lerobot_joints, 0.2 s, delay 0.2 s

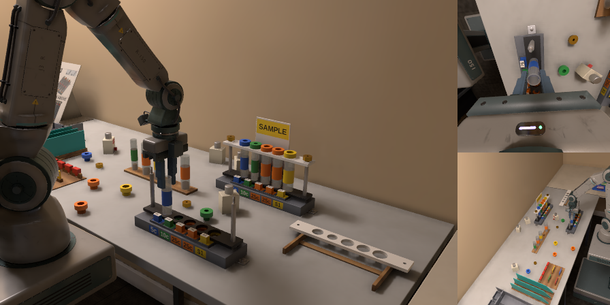R joints 42 8 30 134 -6 40 -96, 382 -76 133, -1 1 -100, 100 -3 -1, 25. Torso joints 541. Base. Camera -361 -819 582, 76 56 -33, 60 -80 2
{"j1.pos": 41.8, "j2.pos": 7.7, "j3.pos": 29.9, "j4.pos": 134.1, "j5.pos": -5.5, "j6.pos": 39.8, "j7.pos": -96.0, "grip.pos": 23, "t1.pos": 540.7, "forward.pos": 0.0, "left.pos": 0.0, "turn_left.pos": 0.0}

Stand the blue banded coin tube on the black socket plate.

{"j1.pos": 41.7, "j2.pos": 7.7, "j3.pos": 29.9, "j4.pos": 134.1, "j5.pos": -5.6, "j6.pos": 39.8, "j7.pos": -96.0, "grip.pos": 35, "t1.pos": 540.7, "forward.pos": 0.0, "left.pos": 0.0, "turn_left.pos": 0.0}
